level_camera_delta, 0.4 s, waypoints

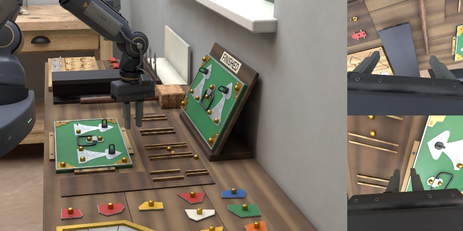R -106 526 1464, 0 100 0, -87 0 -50, 23. L -208 362 1903, 0 100 0, -13 0 -99, 110. Base. Camera 590, 0 32 95, 100 -1 0

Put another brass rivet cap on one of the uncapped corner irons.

R596512460500536500500 L500500500 B500500500
